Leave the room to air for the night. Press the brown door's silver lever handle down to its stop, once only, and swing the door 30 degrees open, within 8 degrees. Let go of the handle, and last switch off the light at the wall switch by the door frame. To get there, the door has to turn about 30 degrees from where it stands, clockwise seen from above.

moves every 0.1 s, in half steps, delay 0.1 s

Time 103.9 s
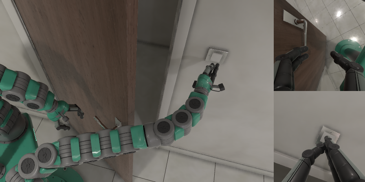C556 R586705424543493590544589486000t500518641i512522658m488522658e496720342 L436750375540592503433531432058t500539645i512463646m488463647e350660375

Rt500517484
hold
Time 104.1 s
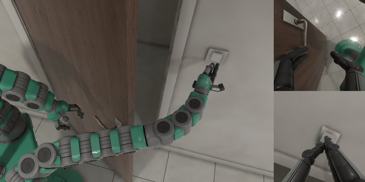C556 R586705424543493590544589486000t500517641i512521658m488521658e496720342 L436750375540592503433531432058t500539645i512463646m488463647e350660375

R502500504t500517485
R503500512499502502500
R506498522496502502500
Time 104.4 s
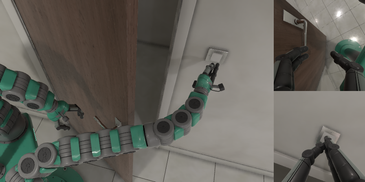C556 R586705424543493590543589486000t500517641i512521658m488521658e496720343 L436750375540592503433531432058t500539645i512463646m488463647e350660375

R510496534494502501500
R514496535496502502500t500517484
